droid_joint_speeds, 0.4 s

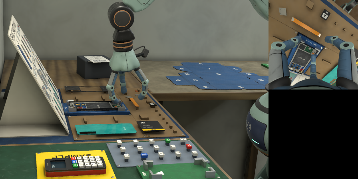R joints 5 32 99 -8 49 -95, 462 -67 48, -13 -11 -99, -11 99 -9, 74, tips 0 -45 147, 39 22 146, -39 23 147. Torso joints 274. Base. Camera 622 1274 435, -13 -96 -26, -99 12 6

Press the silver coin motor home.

[0.00, 0.02, 0.01, -0.01, -0.02, 0.01, 0.47, 0.000, 0.000, 0.000, 0.000, 0.000, 0.000, 0.000, 0.000, 0.000, 0.000, 0.000, 0.000, 0.000]
